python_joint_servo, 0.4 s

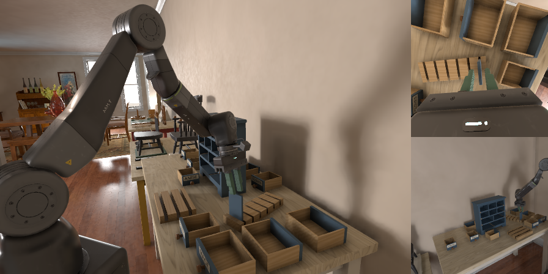R joints -69 47 85 -18 51 109, 353 447 915, 21 -12 -97, -48 -88 0, 24. Torso joints 488. Base. Camera 533 -231 1252, -38 90 -21, 93 38 -4
arm.servo_j([-1.207, 0.824, 1.485, -0.313, 0.890, 1.911])
arm.gripper.move(0.024)
torso.move(0.488)
base.move(0.000, 0.000, 0.000)

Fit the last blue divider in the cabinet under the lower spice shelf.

arm.servo_j([-1.206, 0.883, 1.504, -0.335, 0.815, 1.938])
